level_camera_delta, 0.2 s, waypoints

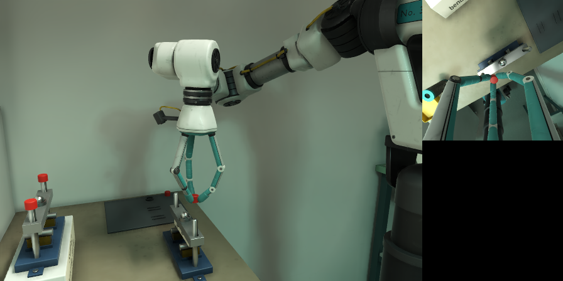R -36 262 639, -4 100 0, 66 3 75, 12, tips 0 -10 198, 13 7 199, -10 8 198. Base. Camera 416, 0 21 98, 100 0 0

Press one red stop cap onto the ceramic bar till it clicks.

R501512463503500492508t500519493i468483484m528484486 B500500500
